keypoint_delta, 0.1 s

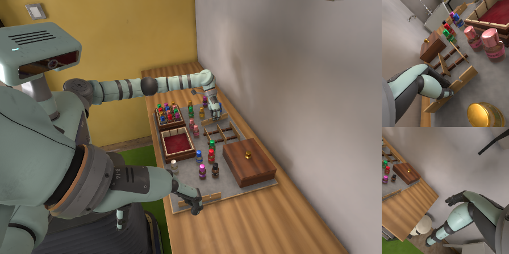R -63 266 137, 0 100 0, 96 0 27, 81, tips 13 -10 103, 18 89 104, 3 90 105. L 76 638 830, 0 100 0, -42 0 91, 0, tips 12 -31 105, 18 -44 106, 3 -44 106. Base. Camera 685, -4 64 77, 100 7 0

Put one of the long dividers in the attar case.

R500500500 L498472497t500498498i500500499m500500499 B500500500
